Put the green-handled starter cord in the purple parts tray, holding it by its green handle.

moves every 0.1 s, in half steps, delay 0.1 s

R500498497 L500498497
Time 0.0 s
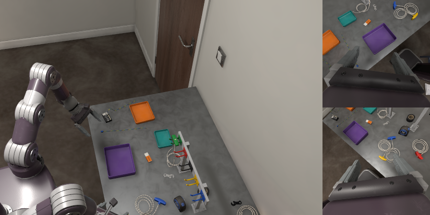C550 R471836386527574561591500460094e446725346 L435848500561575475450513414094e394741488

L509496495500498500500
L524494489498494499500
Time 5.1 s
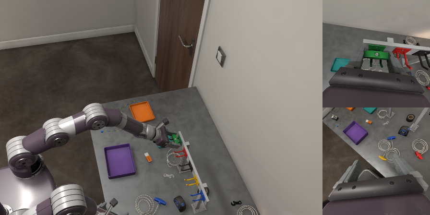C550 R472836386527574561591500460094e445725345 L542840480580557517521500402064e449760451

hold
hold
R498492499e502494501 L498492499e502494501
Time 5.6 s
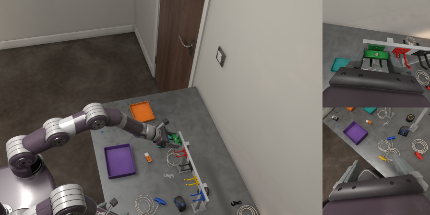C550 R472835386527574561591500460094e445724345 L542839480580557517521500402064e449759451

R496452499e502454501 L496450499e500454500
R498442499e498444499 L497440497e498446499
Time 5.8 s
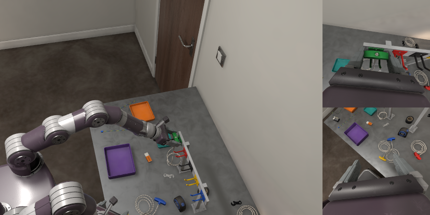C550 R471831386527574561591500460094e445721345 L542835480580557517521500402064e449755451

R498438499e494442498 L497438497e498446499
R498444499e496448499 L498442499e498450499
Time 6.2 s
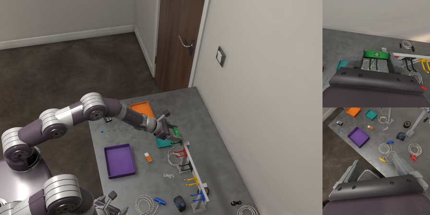C550 R472819386527574561591500460094e444709345 L542823480580557517521500402064e449744450

R498454499e504456501 L498454499e502456501
R497452500e502454501 L497452500e502456501
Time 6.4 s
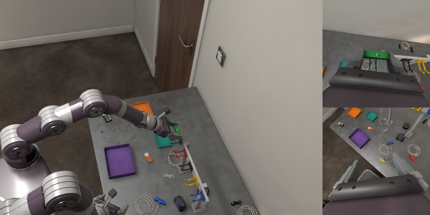C550 R472814386527574561591500460094e444704345 L542818480580557517521500402064e449739450

R496454499e502456501 L496454499e500458500
R497464497e506466502 L497460497e502464501
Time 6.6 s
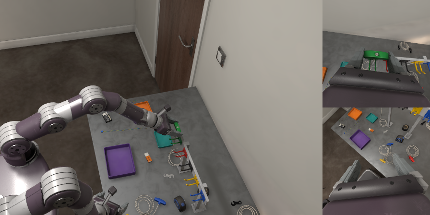C550 R472809386527574561591500460094e444699345 L542813480580557517521500402064e449734451

R498478499e512478504 L497476497e504476501
hold
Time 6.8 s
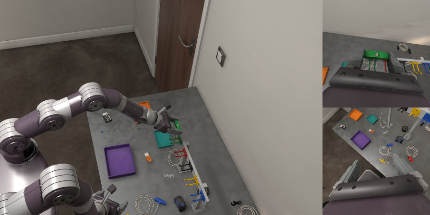C550 R471806386527574561591500459094e444695345 L542810480580557517521500402064e449730451

hold
L498498499
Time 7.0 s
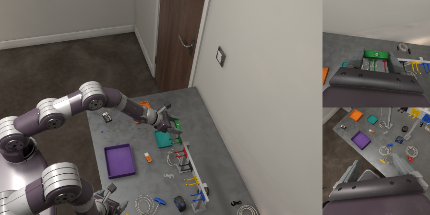C550 R471806386527574561591500460094e446694346 L542810480580557517521500402064e449728451

hold
hold
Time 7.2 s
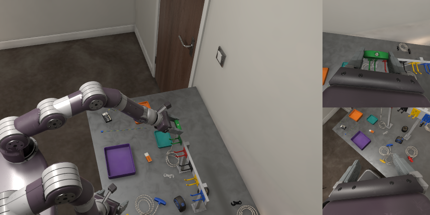C550 R472806386527574561591500460094e446694346 L542810480580557517521500402064e449729451

hold
hold
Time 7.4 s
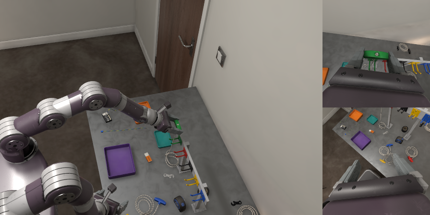C550 R472805386527574561591500460094e446694346 L542810480580557517521500402064e449729451

L493486496
L485472496
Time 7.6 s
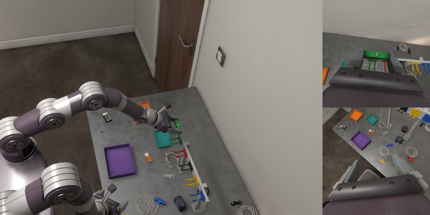C550 R472805386527574561591500460094e446694346 L542810480580557517521500402064e449729451

L475452493
L465438487
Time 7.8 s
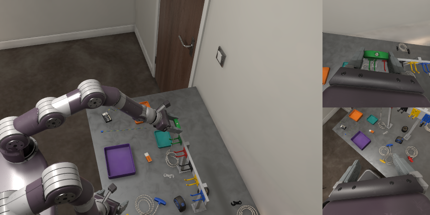C550 R472806386527574561591500460094e446694346 L540806480580557517521500402064e448726450

L454422483500502500500
L447414483
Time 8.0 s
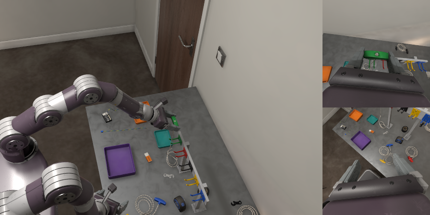C550 R472806386527574561591500460094e446694346 L536799479580557517521500402064e446719450

L443410482499504502500
L444408483
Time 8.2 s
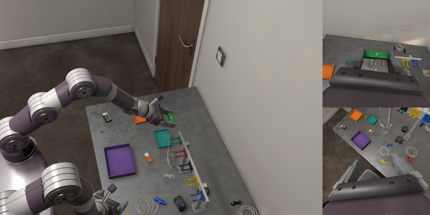C550 R472805386527574561591500460094e446694346 L530790477581557516520500402064e441710448

L449404487500502500500
L456400490501502498500
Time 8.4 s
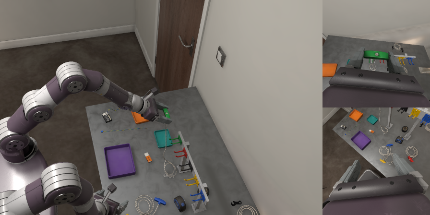C550 R472805386527574561591500460094e446694346 L525781475581557515519500402064e435701446

L462398492501502498500
L465396495500502497500
